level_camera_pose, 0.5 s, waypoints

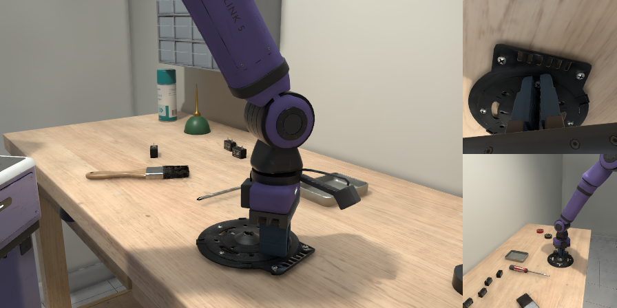R 66 310 569, 1 100 0, -32 0 -95, 7. Camera 331, 0 29 96, 100 -1 0
R516578392501600500468500405007

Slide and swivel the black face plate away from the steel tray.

R513578392501600500500500400000
